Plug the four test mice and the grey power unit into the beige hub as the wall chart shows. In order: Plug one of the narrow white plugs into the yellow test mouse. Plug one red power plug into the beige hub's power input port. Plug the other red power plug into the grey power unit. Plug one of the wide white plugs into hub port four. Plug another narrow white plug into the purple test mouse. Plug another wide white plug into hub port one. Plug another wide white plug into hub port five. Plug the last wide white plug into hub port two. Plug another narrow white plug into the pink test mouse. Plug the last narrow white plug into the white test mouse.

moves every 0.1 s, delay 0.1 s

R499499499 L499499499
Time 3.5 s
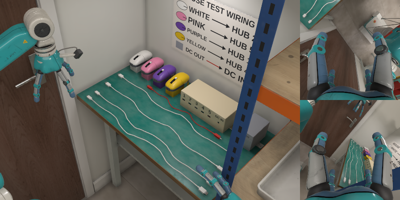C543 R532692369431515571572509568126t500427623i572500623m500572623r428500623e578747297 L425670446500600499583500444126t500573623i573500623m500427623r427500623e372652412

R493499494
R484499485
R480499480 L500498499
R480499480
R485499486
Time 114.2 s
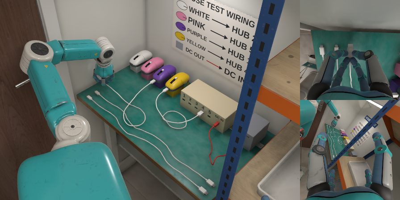C543 R553659327483515597598509516126t500427623i572500623m500572623r428500623e552709233 L448740535490597523502477597010t500515623i515500623m500492622r491500622e405666476

L509481488509516497500t500488494i482500490m500515491r516500491
L513484486507517498500t500487493i481500489m500517489r517500490
L518487484506517500500t500486493i480500489m500518489r518500489
L523489482504518501500t500485492i478500487m500519487r519500487
L527491481502518502500i477500486m500520486r520500486
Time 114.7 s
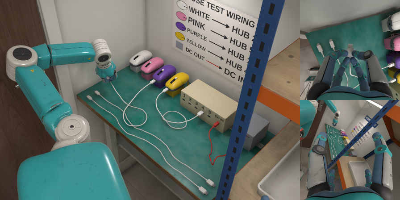C543 R553659327483515597598509516126t500427623i572500623m500572623r428500623e552709233 L455731528503593538531463588009t500515623i515500623m500492622r492500622e395666469

L529494480501518503500t500484491i476500485m500521485r521500485e505502505
L531496479501518503500t500483490i475500484m500522484r522500484
L532497479501518503500t500482489i474500483m500523483r523500483
L532498479500518504500t500481489i473500482m500524482r524500482
L532499479500518504500t500480488i472500481m500525481r525500481
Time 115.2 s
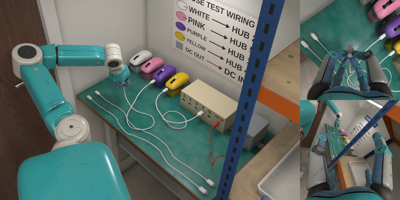C543 R553659327483515597598509515126t500427623i572500623m500572623r428500623e552709233 L472729517511592537561464571009t500515623i515500623m500492622r492500622e398666471

L533500478501518503500i471500480m500526480r526500480
L533500478501519503500t500479487i470500479m500527479r527500479
L532500479501519503500t500478486i469500477m500528477r528500477
L532502479501518502500t500478485i468500476m500529476r529500476
L532503479501518502500t500477485i467500475m500530475r530500475
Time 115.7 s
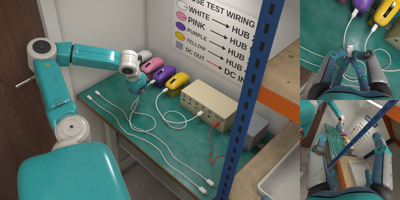C543 R553659327483515597598509515126t500427623i572500623m500572623r428500623e552709233 L490730505518593534583468545009t500515623i515500623m500492622r492500622e409665478

L532504480502518503500t500476484i466500474m500531474r531500474
L532507482502518503500t500475483i465500472m500532472r531500472
L531509484502518502500
L530512486502518501500t500474482i464500470m500533470r533500470
L528513489502517501500t500473481i463500469m500534469r534500469
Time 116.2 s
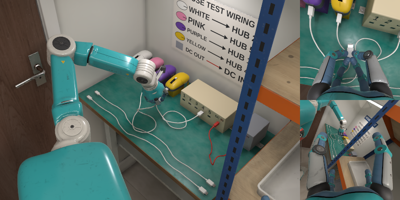C543 R553659327483515598598509515126t500427623i572500623m500572623r428500623e552709233 L508734495524592530595471513009t500515623i515500623m500492622r492500622e424665483

L521513492501513501500t500473480i462500467m500534467r534500468e523500504
L515510495501509501500t500472479i461500466m500535466r534500467
L508504498501505500500i461500465m500535465r535500466
L501501500500502500500t500471478i460500463m500536463r536500464
L499499500
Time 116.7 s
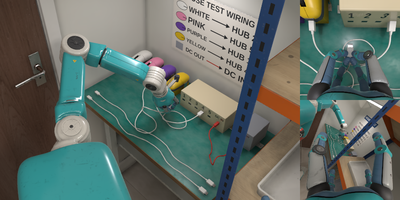C543 R553659327483515597598509515126t500427623i572500623m500572623r428500623e552709233 L517740492528592527596473494008t500514623i515500624m500493622r492500622e434666485

Lt500470477i459500461m500537461r537500462
L501499501t500470476i458500460m500537460r537500461
L510500509499500503500t500469475i458500458m500538458r538500459
L519500517497499505500i457500457m500538457r538500458
L521500519497499505500t500469474i457500456m500539456r539500457
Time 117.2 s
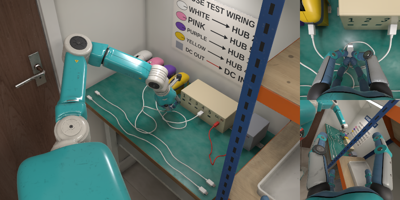C543 R553659327483515598598509515126t500427623i572500623m500572623r428500623e552709233 L520740495525593525597476495007t500514622i515500624m500493622r492500622e437666486

L518500516498500503500t500468473i456500454m500539454r539500455
L511499511t500468472i456500453m500540453r539500454
L506499506t500467471i456500451m500540451r540500452
L503498504
L503498503t500466470i455500449m500541449r540500450
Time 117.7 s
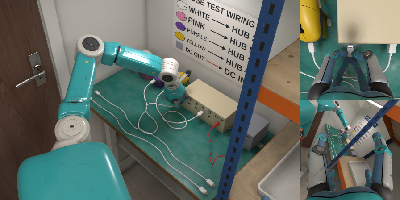C543 R553659327483515597598509515126t500427623i572500623m500572623r428500623e552709233 L527741501521595523598479496007t500514622i515500624m500493622r493500622e447667486

L503499503t500466469i455500447m500541447r541500448
L503499503
L503499503
hold
hold
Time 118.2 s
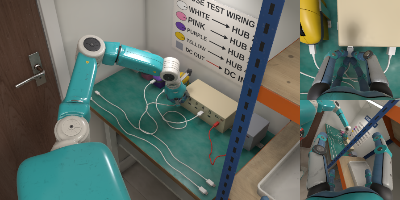C543 R553659327483515598598509515126t500427623i572500623m500572623r428500623e552709233 L528740502521595523598480496007t500514622i515500624m500493622r493500622e448668486

hold
L503499503
L505499505501500499500
L506499505502500500500
L507499506503500501500
L505499505501500499500
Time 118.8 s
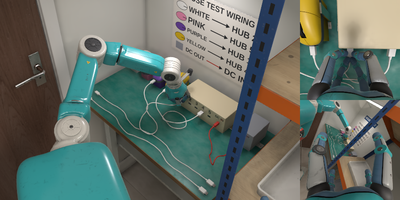C543 R552659327483515598598509516126t500427623i572500623m500572623r428500623e552709233 L529740503520595524598480496007t500514622i515500624m500493622r493500622e449668486

L503499504499500497500
L502499503
L501499502
L500499500
L499499499
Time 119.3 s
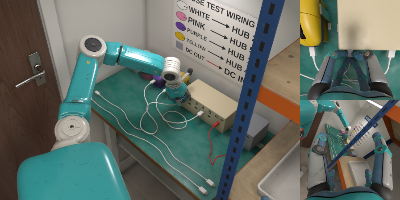C543 R553659327483515598598509516126t500427623i572500623m500572623r428500623e552709233 L529740503521595523598479496007t500514622i515500624m500493622r493500622e449668486

L498499499
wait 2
L499499500t500468472i456500453m500539453r539500454
L500499500t500482487i470500477m500523479r523500479
L499499499t500502499i497500496m500495498r495500498
L498499498t500510501i508500499m500483501r483500501
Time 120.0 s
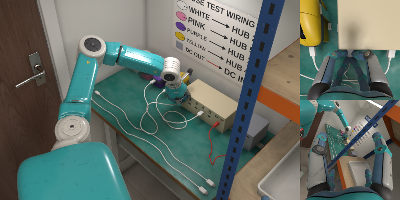C543 R553659327483515597598509516126t500427623i572500623m500572623r428500623e552709233 L529740503522595523598479496008t500514622i516500623m500493622r492500621e448668486

Lt500511502i510500500m500481502r481500502
Lt500509502i510500501
Lt500503500i504500501m500494501r494500501
Lr500500501
L499496499t500499500m500501500
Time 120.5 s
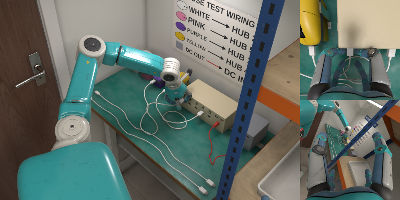C543 R553659327483515597598509516126t500427623i572500623m500572623r428500623e552709233 L528741503522595523598479496036t500525623i525500623m500475623r474500623e448668486

L497487495501502500500
L496478488502506500500
L497477481504511500500
L498480475505515500500
L501485470505517500500
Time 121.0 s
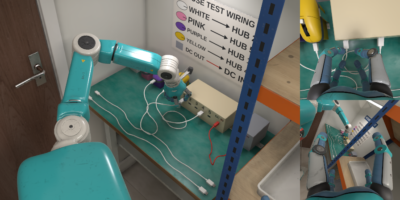C543 R553659327483515597598509516126t500427623i572500623m500572623r428500623e552709233 L527733497525594525596479483035t500524623i525500623m500476623r476500624e444666486

L503489467505517501500
L505492464504517501500e506494498
L507495461503518502500e510494498
L508497458503518502500e515496498
L509498456502518502500e518497498
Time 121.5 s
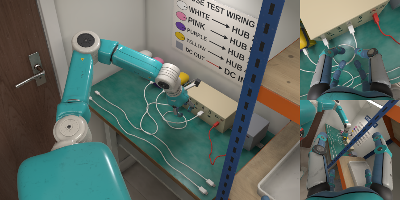C543 R553659327483515597598509516126t500427623i572500623m500572623r428500623e552709233 L530728477531592523586484451035t500524623i525500623m500476623r476500624e445663485

L510499456502518502500e521496497
L510500455501518502500
L510500455500518502500
L510500456500518503500
L510500456500518503500
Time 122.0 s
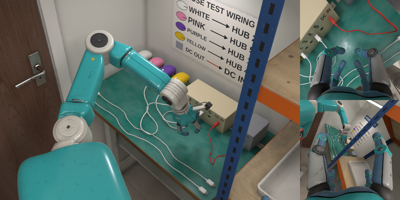C543 R553659327483515597598509515126t500427623i572500623m500572623r428500623e552709233 L536729453534593514565488425035t500524623i525500623m500476623r476500624e457661483

L510500456499518503500
L509501457498518503500e528498490
L509502459497518503500e527498489
L509505463497518503500
L509508467497518503500
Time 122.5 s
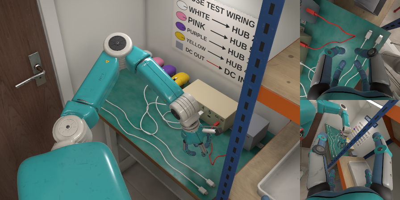C543 R553659327483515597598509515126t500427623i572500623m500572623r428500623e552709233 L541730430530595500536489407035t500524623i525500623m500476623r476500624e473660478

L509512473497518503500
L509515477497517503500
L508519483496517503500
L507520488496516503500
L505518494497513503500
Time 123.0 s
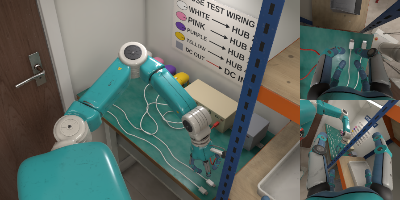C543 R553659327483515597598509515126t500427623i572500623m500572623r428500623e552709233 L546739417522597486505484401035t500524623i525500623m500476623r476500624e485667474

L504514497498509502500
L502507499
L500501500500501500500
hold
hold
L500506499502500502500
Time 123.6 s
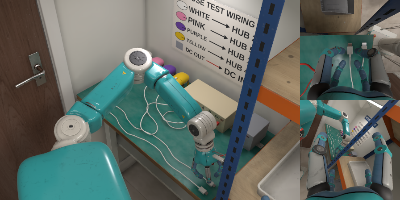C543 R553659327483515597598509515126t500427623i572500623m500572623r428500623e552709233 L548744415517597481494482402035t500524623i525500623m500476623r476500624e488672473

L501512498504499504500
L501514498504499503500
L500511499e507503495
L499506500501500501500e504501497
Le502499498
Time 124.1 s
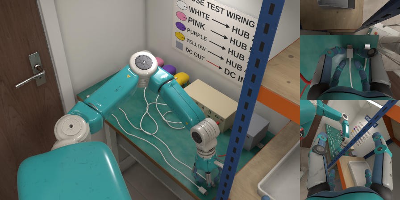C543 R553659327483515597598509516126t500427623i572500623m500572623r428500623e552709233 L548750415513598486496486401035t500524623i525500623m500476623r476500623e492674470

L500501500500500500500r499500500
hold
Lt500496500i496500500m500503500r504500500
Lt500495500i495500500m500504501
L499500500t500495500i495500500
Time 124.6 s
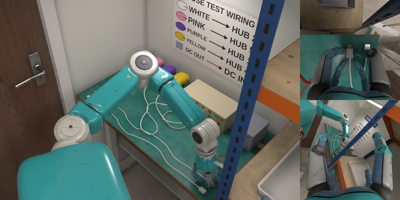C543 R553659327483515597598509516126t500427623i572500623m500572623r428500623e552709233 L548750415513598486496487401031t500522623i523500623m500477623r478500623e492673470

Lt500495500i495500500m500504500r504500500
Lt500495500i495500500m500505500r504500500
L500501498t500495500i494500500m500505500r504500500
Lt500500499i499500499m500505500r504500500
Lt500501499i500500499m500505500r504500500
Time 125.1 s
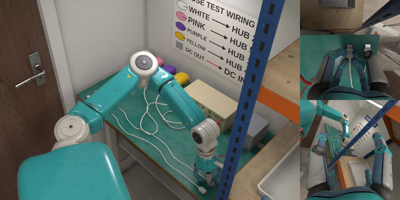C543 R553659327483515597598509516126t500427623i572500623m500572623r428500623e552709233 L548750415513598486496487401019t500516624i517500624m500484623r484500623e492673470

Lm500505500r505500500
Lm500505500r504500500
L499501499m500505500r505500500
Lm500499500r505500500
Lt500494497i491500496m500509495r508500495
Lr508500495
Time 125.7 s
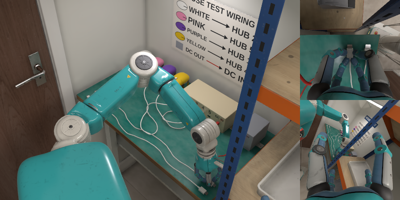C543 R553659327483515597598509516126t500427623i572500623m500572623r428500623e552709233 L548751415513598486496487401015t500518623i519500623m500489624r489500624e492673470

Lt500495498
hold
hold
L499491499500499499500
L498481500501497498500
L496473500502493495500
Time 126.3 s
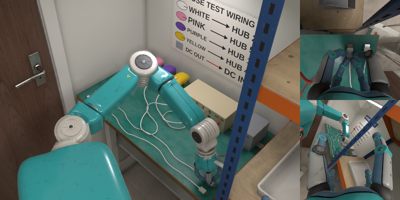C543 R553659327483515597598509516126t500427623i572500623m500572623r428500623e552709233 L548749415514598487497487401010t500515622i516500622m500491622r491500622e492673470

L493469501503488492500t500495498i491500496m500508496r507500496
L492471503504486491500t500494497i490500495m500509495r509500495
L492475505503485491500t500493497i489500495m500511494r510500494
L493480508502483492500i487500494m500512493r511500493
L493484512500482493500t500492496i486500494m500513493r512500493
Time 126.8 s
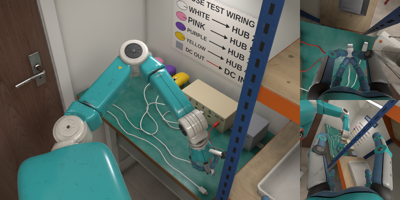C543 R553659327483515597598509516126t500427623i572500623m500572623r428500623e552709233 L545735417531595497519491402010t500515622i516500622m500491622r491500622e486663472

L494487516499482495500t500491495i485500493m500514492r514500492
L495490520498482496500t500490495i483500491m500515491r515500491
L496493523497482498500t500489494i482500490m500517490r516500490e483495508
L497495525496482499500t500488493i481500489m500518488r518500489
L498496526496482499500t500487493i480500488m500519488r519500488
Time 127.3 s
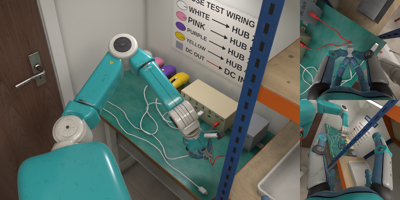C543 R553659327483515597598509516126t500427623i572500623m500572623r428500623e552709233 L543730428537593506550486415009t500515622i516500623m500492622r491500622e477660476

L497498527496482499500t500486493i479500488m500520487r520500487
L497499527496481499500t500485492i478500487m500521486r521500486
L497500526496481498500t500484491i476500485m500522484r522500484
L497500526496482498500t500483490i475500484m500523483r523500483
L497501527496482498500t500482489i474500483m500524482r524500482
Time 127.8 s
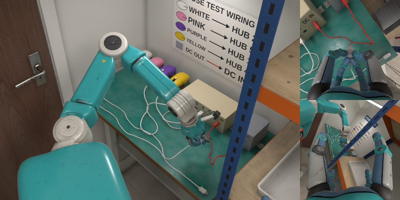C543 R553659327483515597598509516126t500427623i572500623m500572623r428500623e552709233 L542730442536592512576478439009t500515622i516500623m500492622r492500622e469661480

L497503527496482498500i473500482m500525481r525500481
L498504526496482498500t500481488i472500481m500526480r526500480
L498506526497482499500t500480488i471500480m500527479r527500479e494502502
L498509526498481500500t500479487i470500479m500528478r528500478e498502501
L499512524499482500500t500479486i469500478m500529476r529500476
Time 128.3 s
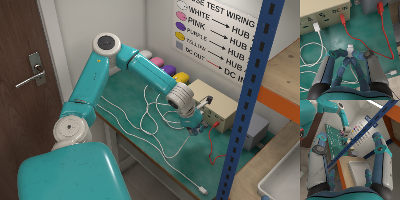C543 R553659327483515597598509516126t500427623i572500623m500572623r428500623e552709233 L541733457534592518591472470009t500515622i516500623m500492622r492500622e462663483

L499515523500483500500t500478485i468500476m500530475r530500475
L500513518501486500500t500477485m500531474r530500474
L500510512502490501500t500476484i466500474m500531473r531500473
L500505506t500476483i466500473m500532471r532500472
Lt500475482i465500471m500533470r532500470
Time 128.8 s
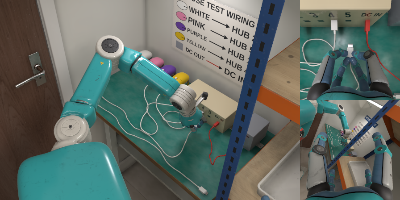C543 R553659327483515597598509515126t500427623i572500623m500572623r428500623e552709233 L541740467527592526596473494008t500515622i516500623m500493622r492500622e464666483

Lt500474482i464500470m500533469r533500469
Lt500474481i463500469m500534467r534500468
L500498501t500473480i463500468m500535466r534500467
L505499506499500502500t500472479i462500467m500535465r535500465
L510499511498500504500i461500466m500536464r536500464
L514500515497500504500t500471478i461500464m500536462r536500463
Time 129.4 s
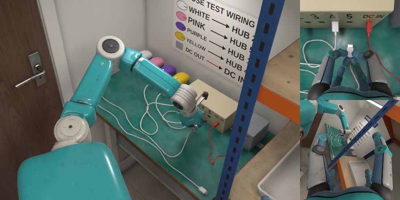C543 R553659327483515597598509516126t500427623i572500623m500572623r428500623e552709233 L541740469526593526596474494008t500515622i516500623m500493622r492500622e465667483

L516500516498500504500t500471477i460500463m500537461r537500461
L514499514499501503500t500470476i459500462m500537460r537500460
L510498510i459500460m500538458r538500458
L506498508500500500500t500469475i458500459m500538457
L504499505t500468474i458500458m500539456r539500456
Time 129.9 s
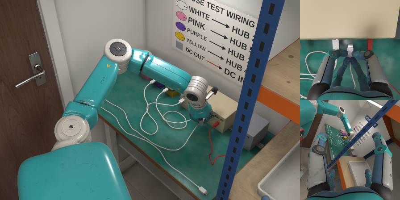C543 R553659327483515597598509515126t500427623i572500623m500572623r428500623e552709233 L549740476521595523598480494008t500515622i516500623m500493622r492500622e471669481

L503499503t500468473i458500456m500539454r539500455
L503499502t500467472i457500455m500540453r539500453
L503498503t500467471i457500454m500540452r540500452
L503498504i456500452m500540450r540500450
Lt500466469i456500451m500540449
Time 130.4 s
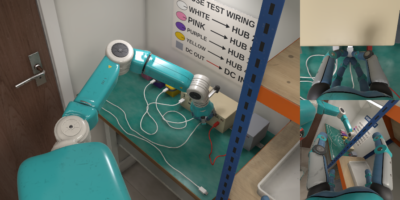C543 R553659327483515597598509515126t500427623i572500623m500572623r428500623e552709233 L551740478520595522598481494008t500515622i516500623m500493622r492500622e472669481

Li456500450m500541448r541500448
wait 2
L503498504500500500500
L505498505
L506499505502499501500
L506499506
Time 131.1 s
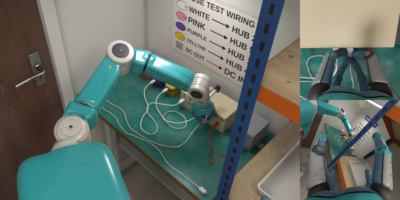C543 R553659327483515598598509516126t500427623i572500623m500572623r428500623e552709233 L551740478519596522598482494008t500515622i516500623m500493622r492500622e473670481

L506499506501500498500
L503499504499500497500
hold
L501499502
L500499500501500499500
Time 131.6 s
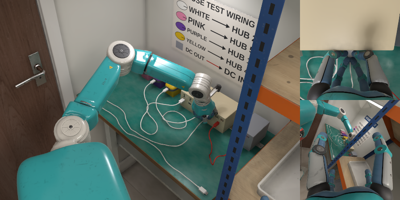C543 R553659327483515598598509516126t500427623i572500623m500572623r428500623e552709233 L552740479520596522598481495008t500515622i516500623m500493622r492500622e473670481

L498499499
hold
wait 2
L499498500t500468473i457500456m500538454r538500455
Lt500482487i472500478m500523479r523500479
Lt500502499i497500497m500495498r495500498e501497499
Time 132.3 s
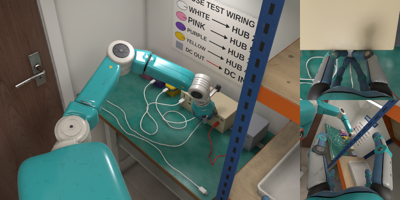C543 R553659327483515597598509516126t500427623i572500623m500572623r428500623e552709233 L552740479520595523598480494008t500514622i516500623m500493622r492500622e473670481

L498499498t500509501i508500500m500483501r484500501
Lt500511502i510500501m500481502r481500502
L498498499i510500502m500485503
Lt500503500i504500500m500494501r494500501
Li503500501m500499501r500500501
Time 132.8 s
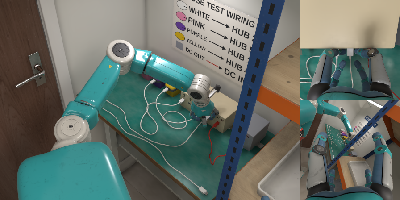C543 R553659327483515597598509516126t500427623i572500623m500572623r428500623e552709233 L551741478520595523598480494036t500525623i523500623m500475623r475500623e473669481

L500496500500501500500t500499500m500501500
L497487496500503499500
L495478490501506498500i504500501
L493477484502510497500i501500500
L494480480502515496500
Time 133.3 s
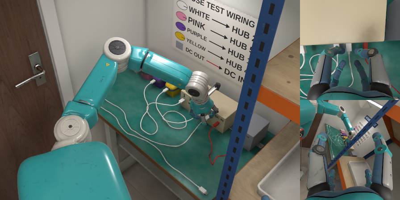C543 R553659327483515597598509516126t500427623i572500623m500572623r428500623e552709233 L550735476524595522597478488035t500524623i525500624m500476623r476500623e470667481

L494485478502517496500i499500500
L494489475503517497500
L494492471503518499500i499500500
L493494469503518500500
L493496467503518501500e503494497
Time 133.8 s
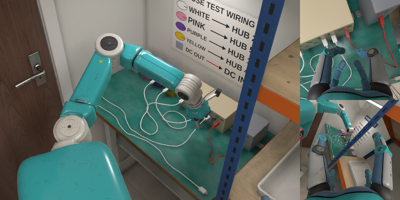C543 R553659327483515597598509516126t500427623i572500623m500572623r428500623e552709233 L547729462535592517587475457035t500524623i525500623m500476623r476500623e465664482

L493498466504518502500
L492499464503518502500
L492499464502517502500
L492500464502517503500
L492500464502518503500
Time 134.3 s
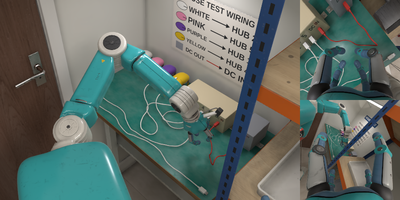C543 R553659327483515597598509516126t500427623i572500623m500572623r428500623e552709233 L544728443537592511568481429035t500524623i524500623m500476623r476500623e468661480

L493500465501518503500
L493501465501518503500e515496492
L493501465500518504500e516496491
L493502466499518504500e515499492
L494504469498518503500
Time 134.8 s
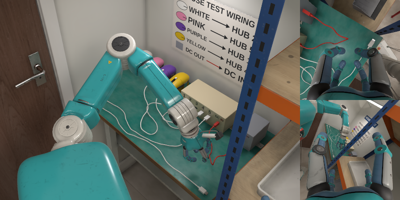C543 R553659327483515597598509515126t500427623i572500623m500572623r428500623e552709233 L540729423532595500541486410035t500524623i524500623m500476623r476500623e476660476

L496507473498518503500
L498512477498517504500
L500516481498517504500
L501519487498517503500
L502521491498516503500
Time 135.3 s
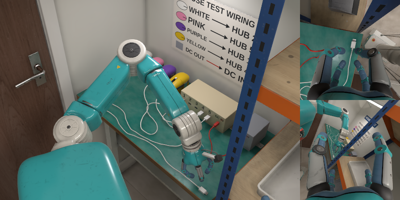C543 R553659327483515597598509515126t500427623i572500623m500572623r428500623e552709233 L539736410524596487510485402035t500524623i524500623m500476623r476500623e484664473

L503519495498513503500
L503514497498509502500
L502507499
L500501500500501500500
L499499500
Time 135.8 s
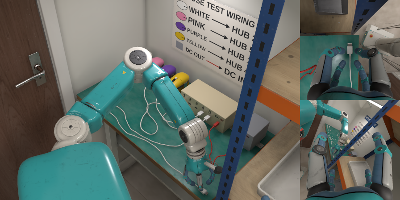C543 R553659327483515597598509515126t500427623i572500623m500572623r428500623e552709233 L540744408517597481494482402035t500524623i524500623m500476623r476500623e488671472

hold
L499500500
L500506499502499502500
L501512498504498504500e513503491
L502514498504498503500e512504492
L501511498502499501500e508503494
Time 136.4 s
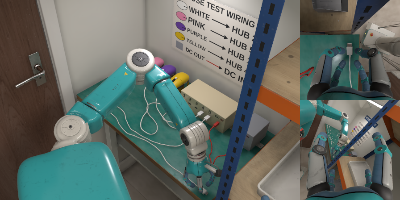C543 R553659327483515597598509515126t500427623i572500623m500572623r428500623e552709233 L540747408515598484496485401035t500524623i524500623m500476623r476500623e491671471

L499507499
hold
hold
hold
L499501500t500495500i494500500m500504501r504500501
L499500501
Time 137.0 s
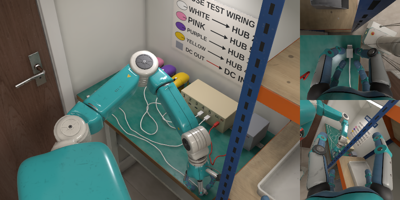C543 R553659327483515597598509516126t500427623i572500623m500572623r428500623e552709233 L541750408514598486497487401034t500524623i524500623m500476623r477500623e493672469

Lt500495500i494500500m500504500r505500500
L500501500500500500500t500495500i494500500m500506500r506500500
L500501499t500495500i494500500m500506500r506500500
Lt500497500i499500499m500505500r505500500
Lt500501500m500505500r505500500
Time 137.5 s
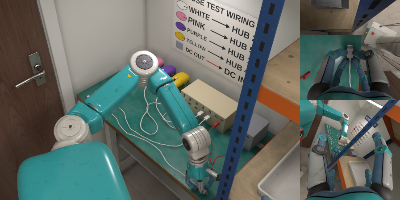C543 R553659327483515597598509516126t500427623i572500623m500572623r428500623e552709233 L541750408514598486496487401019t500517624i517500624m500483623r484500623e493672469

L499501500i500500499m500506500r506500500
Lm500505500r505500500
Lm500506500
Lt500493497i491500496m500509495r509500495
Li490500496m500509495r510500495
L500501499t500493497
